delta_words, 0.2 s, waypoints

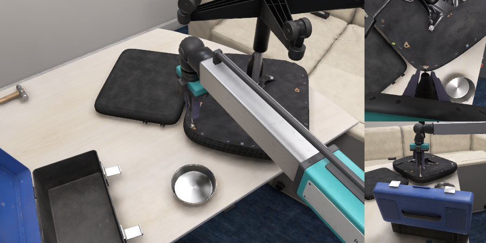R 4 916 827, 0 100 0, 47 0 -88, 32. Camera 1070, -3 76 65, 100 3 0

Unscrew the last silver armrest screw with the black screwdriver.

R down 3 ccw 23 close 32
